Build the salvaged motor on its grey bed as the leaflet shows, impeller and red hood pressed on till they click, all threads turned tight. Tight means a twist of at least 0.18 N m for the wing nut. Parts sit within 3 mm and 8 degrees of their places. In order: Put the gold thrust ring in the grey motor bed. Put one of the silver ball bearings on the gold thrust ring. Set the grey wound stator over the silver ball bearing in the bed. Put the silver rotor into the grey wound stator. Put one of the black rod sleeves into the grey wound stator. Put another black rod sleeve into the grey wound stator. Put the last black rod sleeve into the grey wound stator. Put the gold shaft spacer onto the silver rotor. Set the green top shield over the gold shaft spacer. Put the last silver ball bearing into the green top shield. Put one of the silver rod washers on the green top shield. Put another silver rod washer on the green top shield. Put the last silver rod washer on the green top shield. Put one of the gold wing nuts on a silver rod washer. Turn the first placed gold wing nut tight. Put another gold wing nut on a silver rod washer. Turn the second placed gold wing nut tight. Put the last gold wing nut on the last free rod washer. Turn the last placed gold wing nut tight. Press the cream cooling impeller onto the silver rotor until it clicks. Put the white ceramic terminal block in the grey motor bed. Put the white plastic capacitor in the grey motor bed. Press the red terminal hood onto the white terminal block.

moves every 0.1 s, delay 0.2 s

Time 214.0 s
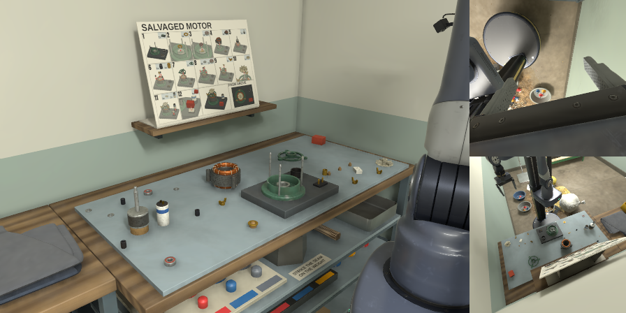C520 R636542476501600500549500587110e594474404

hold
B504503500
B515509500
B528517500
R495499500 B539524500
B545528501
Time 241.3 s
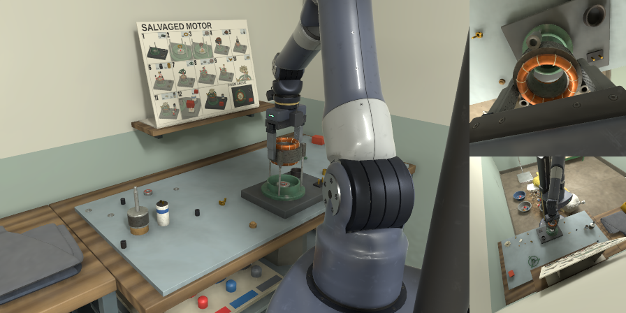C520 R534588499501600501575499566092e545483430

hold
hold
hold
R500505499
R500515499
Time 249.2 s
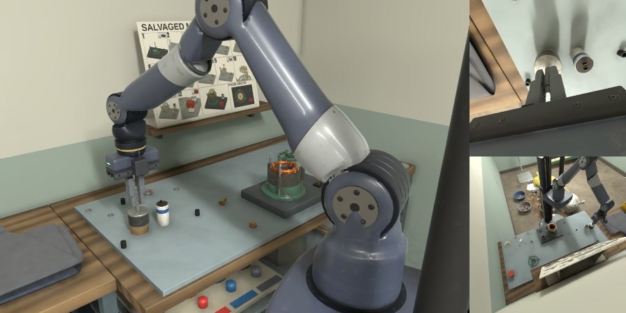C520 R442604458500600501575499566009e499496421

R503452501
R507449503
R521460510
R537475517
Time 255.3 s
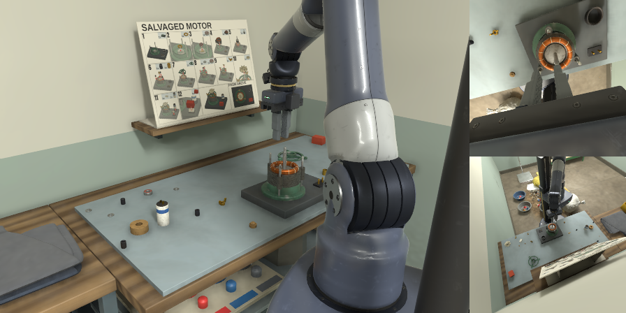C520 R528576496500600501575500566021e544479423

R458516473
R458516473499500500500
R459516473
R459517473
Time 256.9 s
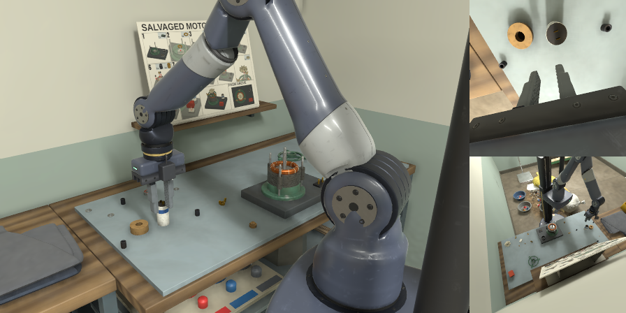C520 R455605451500600501575499566027e508488417

R467516479
R476514484
R488508492
R497502498
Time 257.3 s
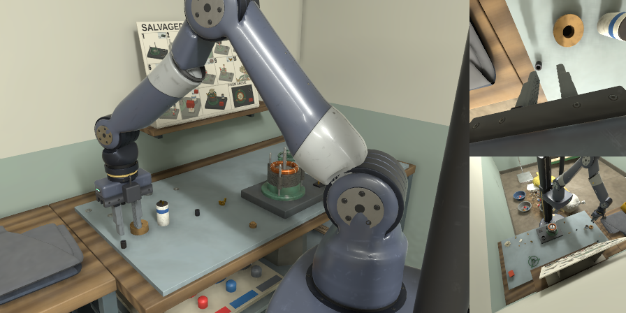C520 R439612441501600501575499566030e496496414

hold
hold
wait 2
R502499501
hold
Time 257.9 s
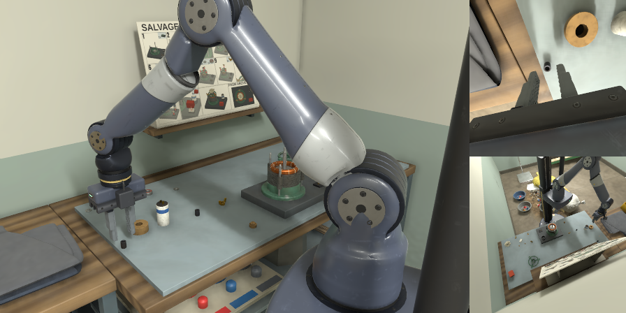C520 R437614439500600501575499566030e493498414

hold
R501499500
hold
R501500500
R500506500
R500513500
R500516500
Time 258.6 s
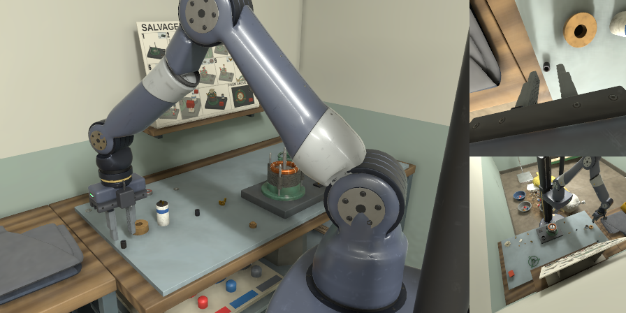C520 R437614440500600501575499566030e493498414

R500513500
R501507500
R501502500
hold
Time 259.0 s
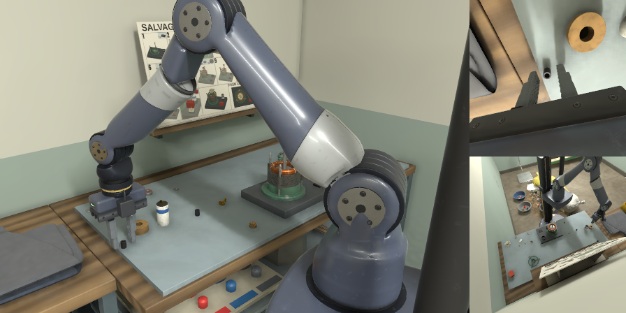C520 R437620440500600501575499566030e490501415

R501499500500500500469
hold
hold
hold
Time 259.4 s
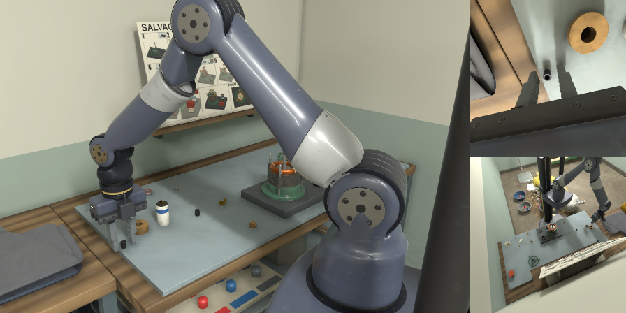C520 R437621440500600501575499566026e490501415

hold
hold
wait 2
R511488508
R521477516
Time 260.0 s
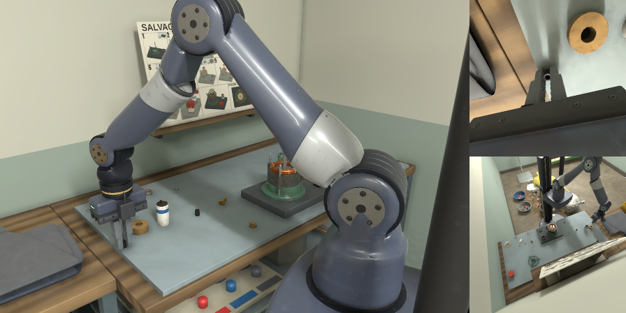C520 R437621440500600501575499566010e490501415

R530471523
R534471527
R537471529
R538473529500500500500
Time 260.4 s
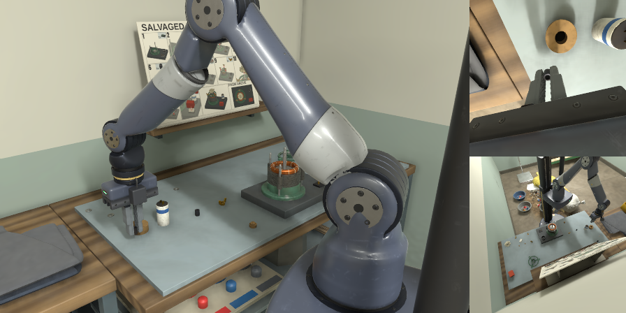C520 R444613446500600501575500566010e497495417

R540476531
R541481532
R541485532
R542486532
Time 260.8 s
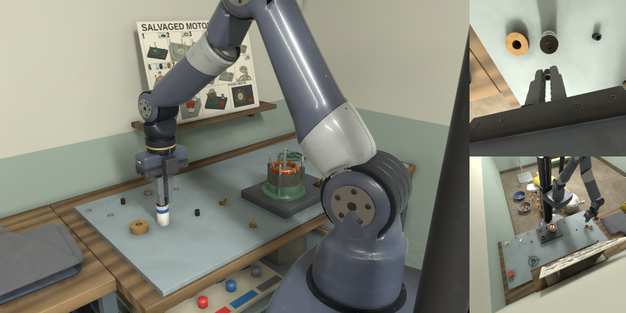C520 R461601458499600500575500566010e511488419

R543487533
R542487533
R541487533500500500500
R542487533
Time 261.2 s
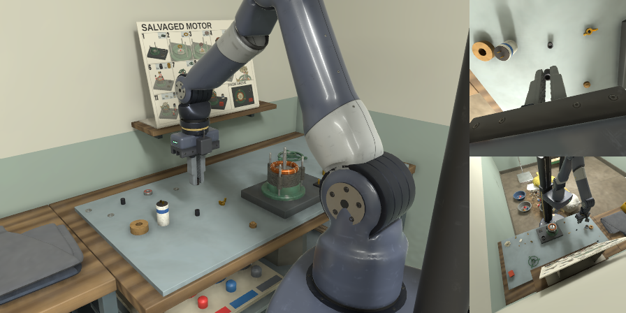C520 R479595473500600500575500566010e522484422

R543487533
R541487533
R542487533
R542487533
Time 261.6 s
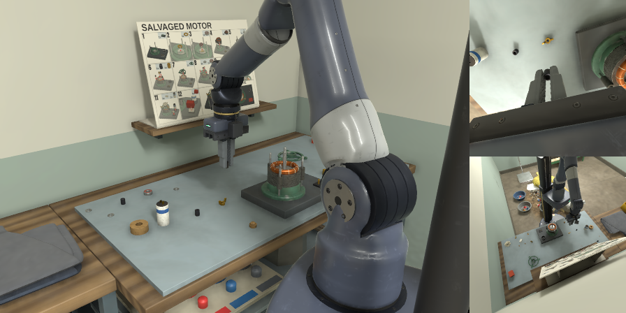C520 R497590487499600500575501566010e530483426

R542487533
R540489531
R533496525
R523503518
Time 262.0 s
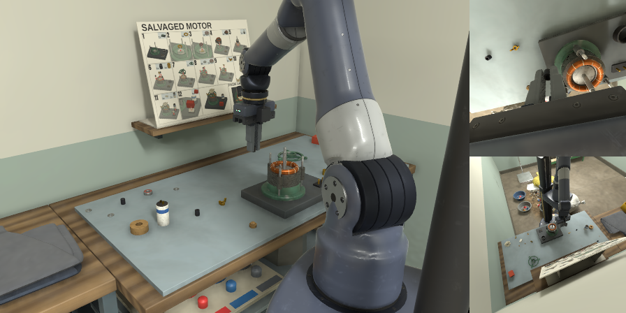C520 R515584501499600500575501566010e537484431

R512504509
hold
hold
hold
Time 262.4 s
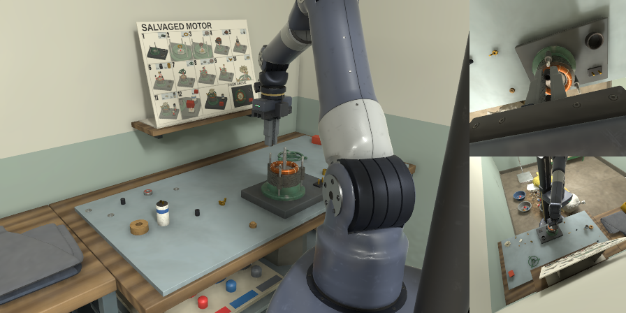C520 R526584510500600500575500566010e541487436

hold
R500499500
R500502500
R500509500501500500500
R499512500
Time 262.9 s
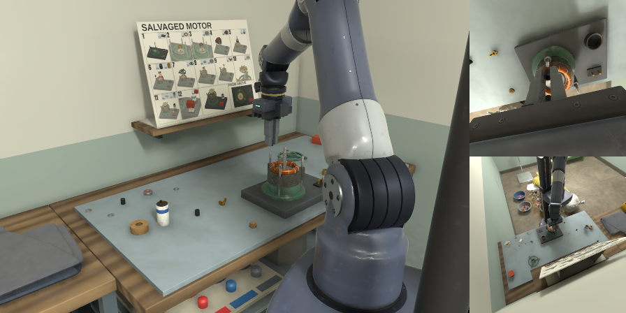C520 R526584510500600500575500566010e541487436

R499510500
R500508499
R501507499
R500505499
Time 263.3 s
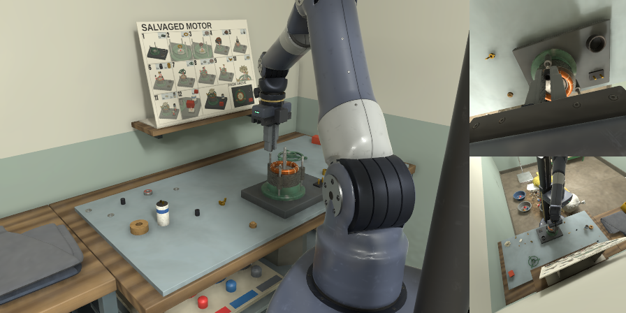C520 R526589510500600501575499566010e541488438

hold
R500500499
hold
hold
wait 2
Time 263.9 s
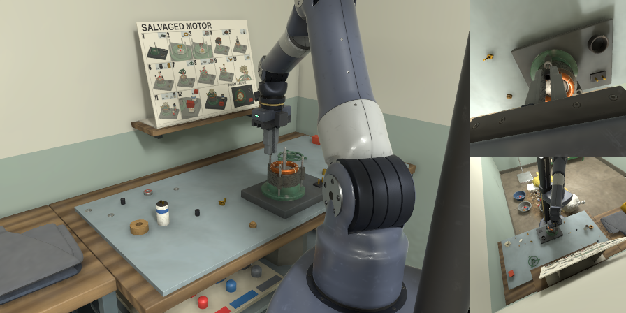C520 R526591510500600501575499566010e540488439

R499500499
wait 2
R500507499
R500514499
R500516499
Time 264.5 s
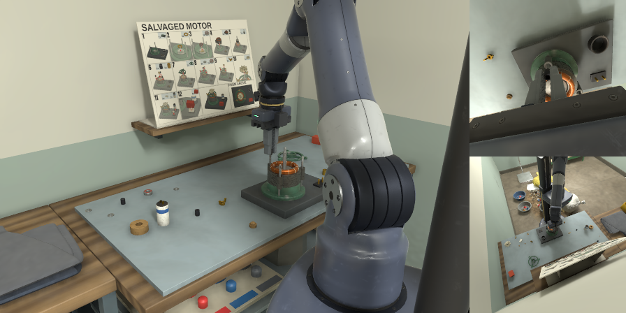C520 R525591510500600501575499566010e540488439

R500513499
R500508499
hold
hold
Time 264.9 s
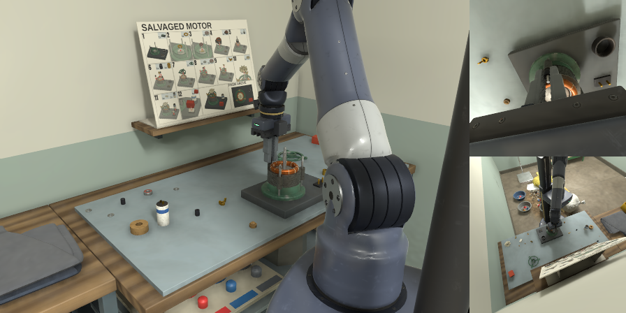C520 R525597510500600501575499566010e540490441

hold
R500499499500500500510
hold
hold
hold
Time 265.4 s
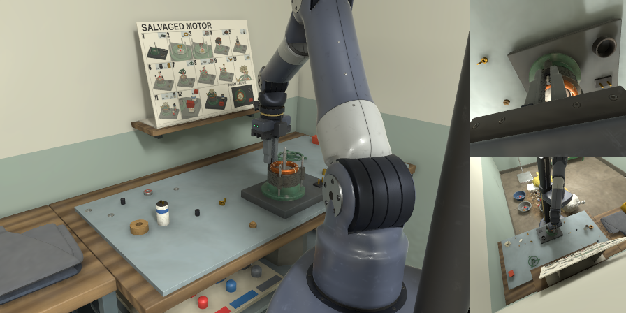C520 R525597510500600501575499566016e540491442

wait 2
R500483500
R499466499
R495458496500502500500
R488463491500506500500
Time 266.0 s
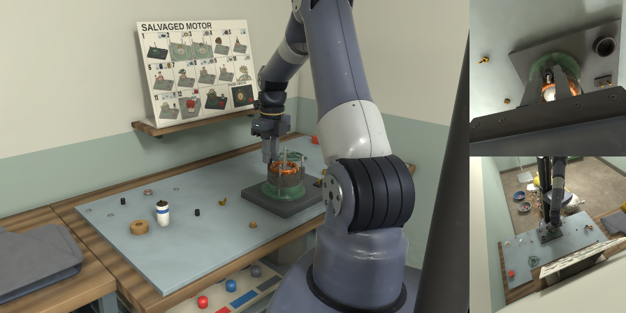C520 R525595510500600501575500566020e540490440

R475484482500512500500
R462505474500517500503
R457517471499519500500
R457518471499519500500
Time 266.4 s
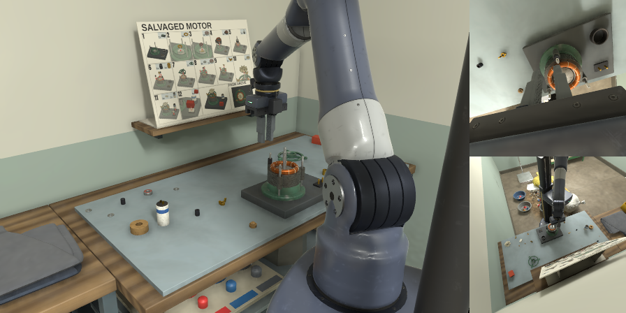C520 R520581506500600501581499559020e539485432

R460522472500520500500
R462526473500520500504
R463529475500520500500
R464531476500520501500
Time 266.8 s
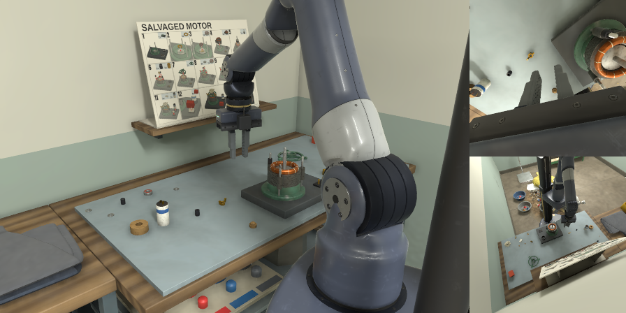C520 R501590493501600501595499533023e531485430

R465533475500520501500
R467533476500519500500
R472530480500516500500
R480524485500511501503
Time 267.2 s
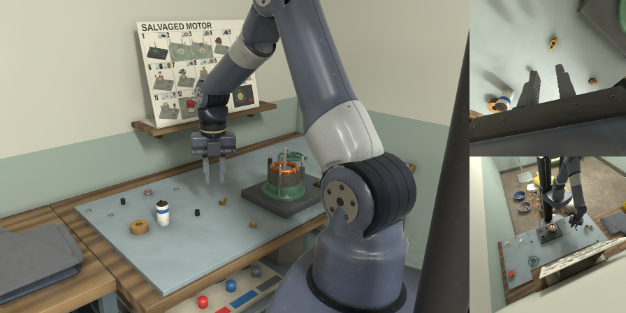C520 R485603483501600501600499503027e521489431

R490513492500506501500
hold
R500499500
hold
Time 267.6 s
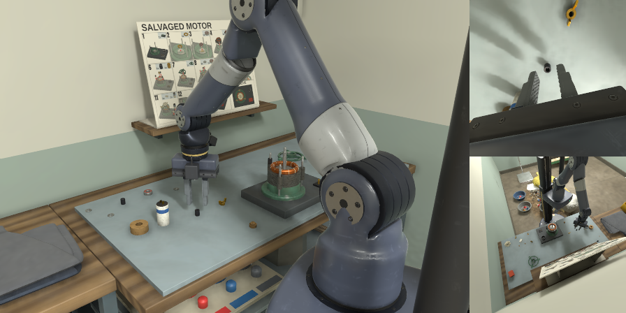C520 R476614477501600501599499486030e512494432

hold
hold
R501506499
R501514498
R501517498
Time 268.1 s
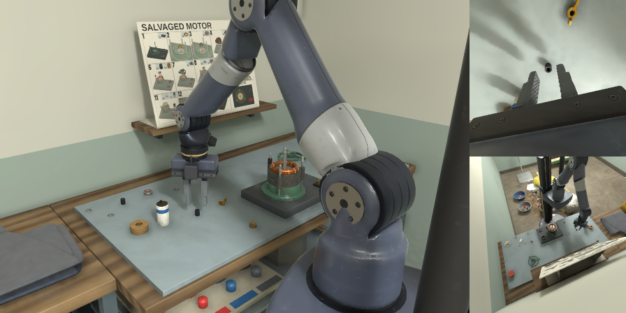C520 R475614477501600501599499486030e512494432

R501514499500500501500
R500508500
hold
R500499500500500500500
